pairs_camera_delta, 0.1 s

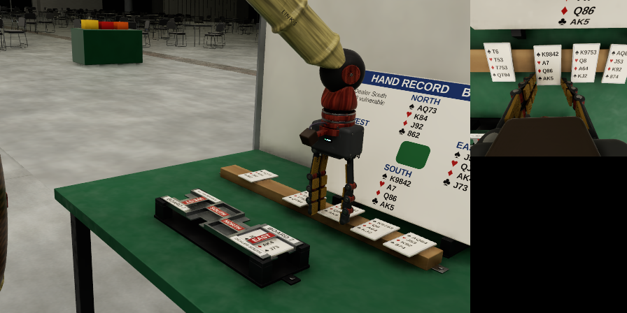R 194 105 979, -1 95 32, 67 25 -70, 56. Base. Camera 1290, 4 -96 -29

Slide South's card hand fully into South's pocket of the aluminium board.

position x=-26 y=-26 z=-18 rotation rx=-0.2 ry=-0.1 rz=+0.3 grip=-6 | base forward=+0 left=+0 turn_left=+0.0
